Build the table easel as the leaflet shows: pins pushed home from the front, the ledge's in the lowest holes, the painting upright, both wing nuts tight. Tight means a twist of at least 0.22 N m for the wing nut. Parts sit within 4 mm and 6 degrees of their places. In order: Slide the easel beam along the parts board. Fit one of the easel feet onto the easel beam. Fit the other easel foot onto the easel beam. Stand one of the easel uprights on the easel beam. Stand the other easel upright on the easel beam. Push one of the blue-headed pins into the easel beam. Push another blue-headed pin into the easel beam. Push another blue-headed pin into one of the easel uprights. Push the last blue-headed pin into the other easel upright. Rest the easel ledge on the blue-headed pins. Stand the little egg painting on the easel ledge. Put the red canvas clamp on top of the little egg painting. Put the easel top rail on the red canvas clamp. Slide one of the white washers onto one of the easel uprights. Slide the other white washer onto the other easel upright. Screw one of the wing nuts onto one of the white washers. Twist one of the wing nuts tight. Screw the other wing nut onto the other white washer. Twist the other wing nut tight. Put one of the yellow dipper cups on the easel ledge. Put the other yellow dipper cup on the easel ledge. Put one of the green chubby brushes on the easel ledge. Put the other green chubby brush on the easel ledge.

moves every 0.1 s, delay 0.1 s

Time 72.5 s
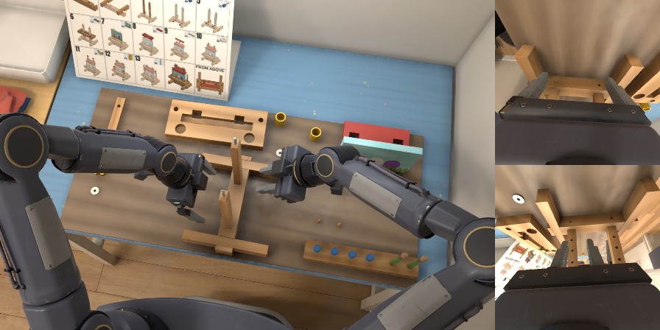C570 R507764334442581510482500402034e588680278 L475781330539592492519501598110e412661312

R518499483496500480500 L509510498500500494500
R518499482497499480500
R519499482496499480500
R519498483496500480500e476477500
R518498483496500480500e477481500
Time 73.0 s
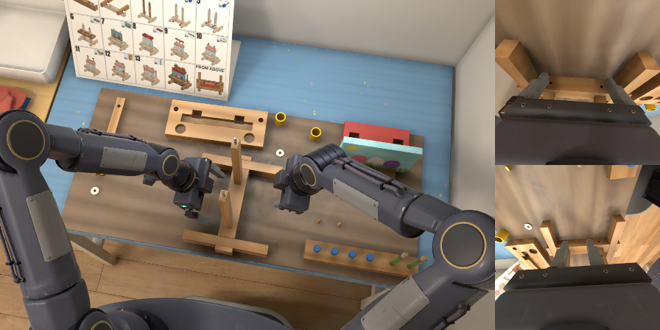C570 R516764325473596504483500402034e575661276 L479786330546589492519500598110e409671318

R518499482497500480500e477484501
R518498482496499480500
R518498483496499480500
R518498482496500480500
R518498482497500480500
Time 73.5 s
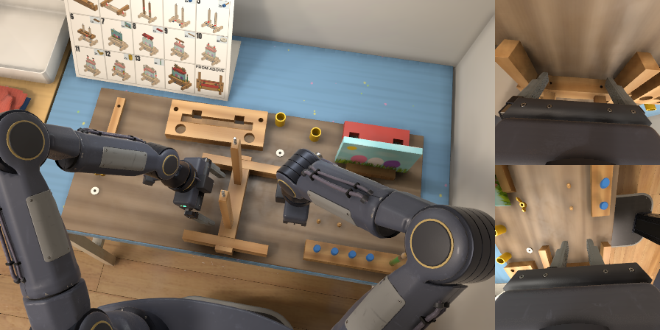C570 R525763318505600499483500401034e563653276 L479786330546589492519500598110e408671318

R518498482497500480500
R517498482496500480500
R517498482496500480500
R517498482496499480500
R516498482496499480500
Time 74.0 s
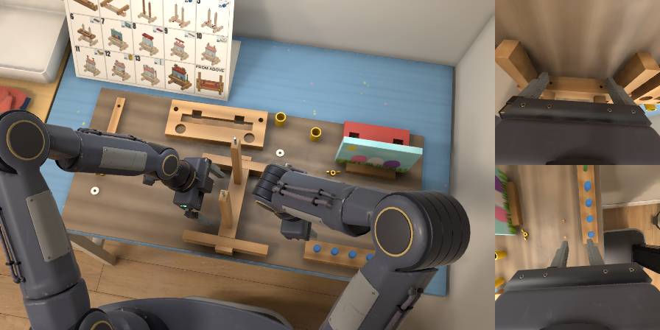C570 R534763309540592493483500401034e552651281 L479786330546589492519500598110e409671318

R516497483497500481500
R516497483497500481500
R515498484497500481500
R512498487497500484500
R509498490498500488500
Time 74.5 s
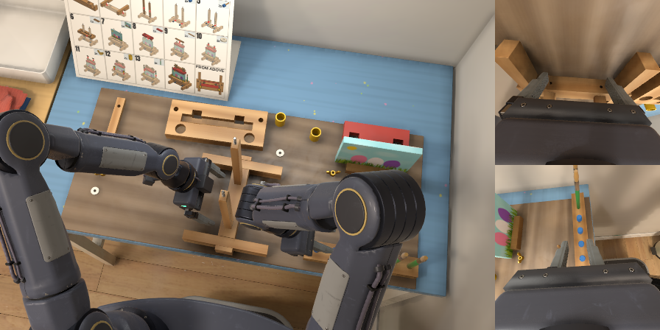C570 R543762300570570488484500401034e541654288 L479786330546589492519500598110e409671318

R504498494499500494500
hold
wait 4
R501501499
hold
hold
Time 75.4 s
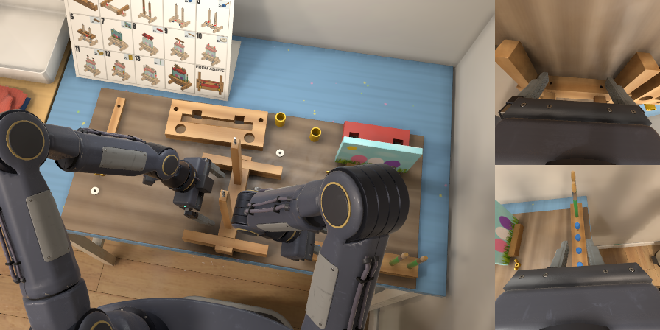C570 R545761298576564487484500401034e537656291 L479786330546589492519500598110e408671318

hold
R503512498
R506524498
R508531498e500525521
R507530498
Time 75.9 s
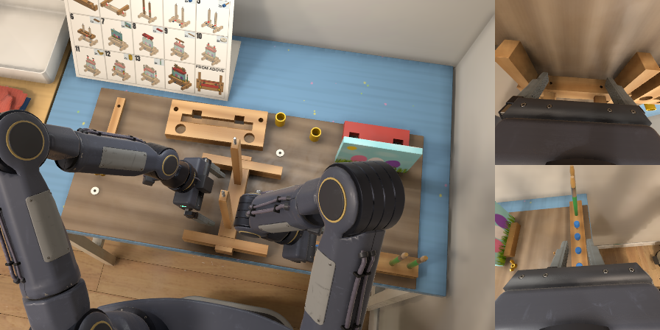C570 R546766298576564487484500401034e536659294 L479786330546589492519500598110e408671318

R506526498
R504518499
R502510499
hold
hold
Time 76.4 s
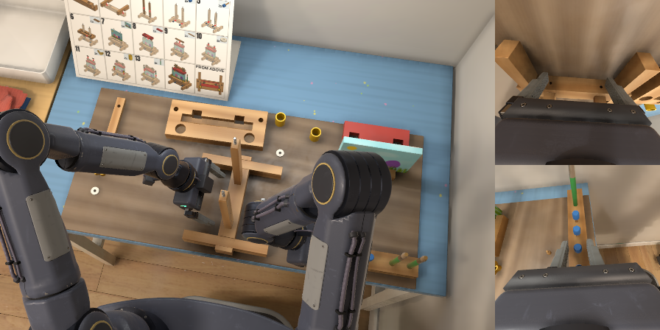C570 R549778298576564487483500401034e536669301 L479786330546589492519500598110e409671318

hold
hold
R500499499500500500466
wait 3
R501500499
hold
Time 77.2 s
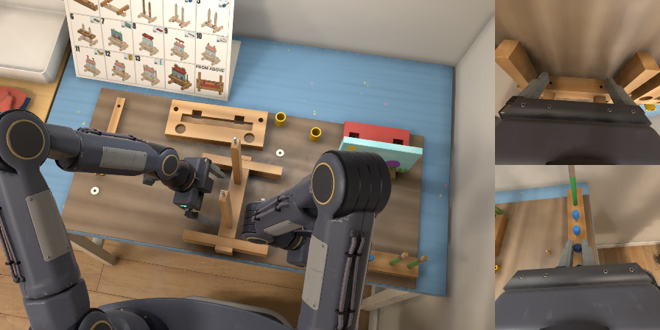C570 R549778298576564487484500401015e536669301 L479786330546589492519500598110e409671318

R500498499
R500486499
R500473499
R500469499500500503500
R499472501501500506500
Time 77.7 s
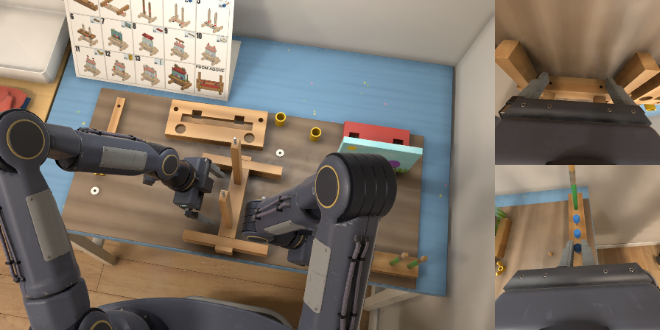C570 R549773298575564487484500401014e537664298 L479786330546588492519500598110e409671318

R497479506502500512500
R494483512503500517500
R491488516503501519500
R489493520504501519500
R486500522504500519500 L500499499
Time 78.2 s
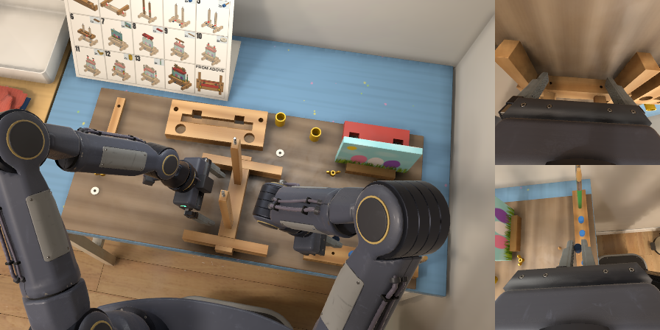C570 R547762302559580490483499401014e548651283 L479786330546588492519500598110e408671318

R484505522504500520500
R483509521504500520500
R483511521504501520500
R482513520503500520500
R481514519503500519500
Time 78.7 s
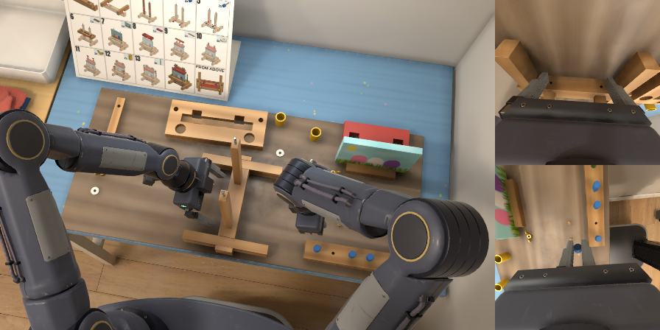C570 R538765314528596495483500402014e558651278 L479785330546589492519500598110e409671318

R481515518504500519500e523519504
R481516518504501520500e525522504
R482516517504501520500e525524505
R481517517504500520500
R481517516504500519500
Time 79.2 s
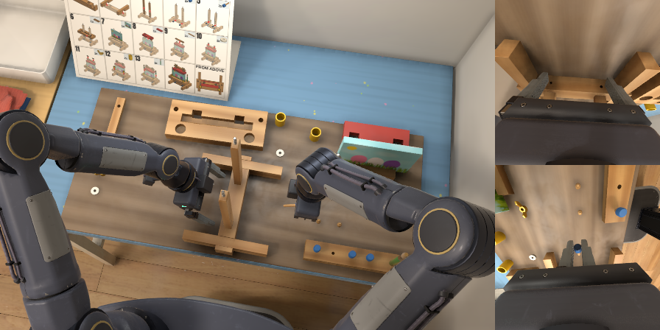C570 R529773324493600500482499402014e569661280 L479785330546589492519500598110e408671317

R481517516504501520500
R481516515504501520500
R482516514504500519500
R482516514504500519500
R482515514504500519500
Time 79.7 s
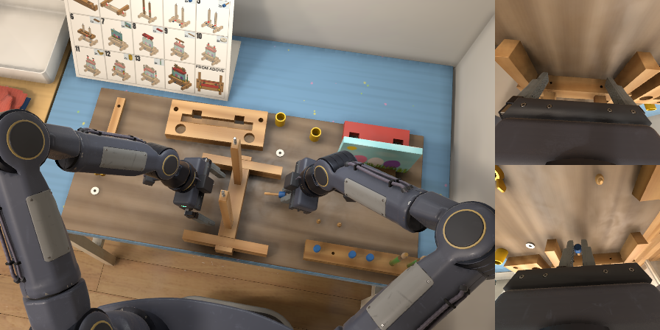C570 R519782332460591506482499402014e583679283 L479785330546589492519500598110e409671318

R484513511504501518500
R488510509504501515500
hold
R498501501501500503500
hold
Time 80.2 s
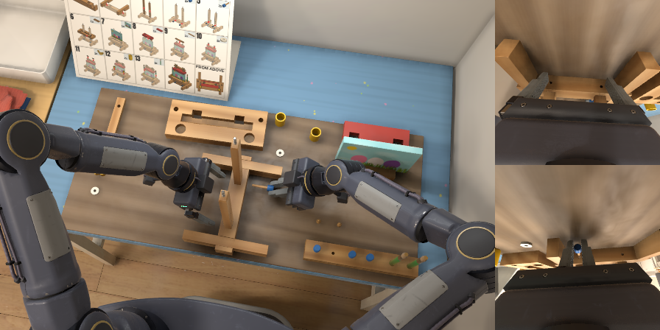C570 R513788338438577512482500402014e593701281 L479785330546589492519500598110e409671318

R499500499
hold
hold
R499499499
hold
hold
R499500499
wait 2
R499498499 L504500498
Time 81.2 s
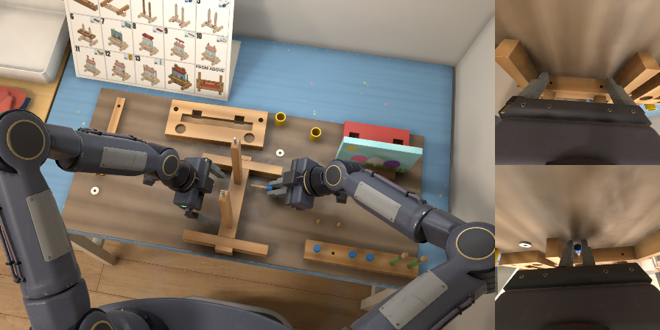C570 R512788338437577512482500402014e593702281 L479785330546589492519500598110e409671318

R498497499500500501500 L508500497
R494497500 L508499497
R489498501 L506499497
R487499501
R489499501
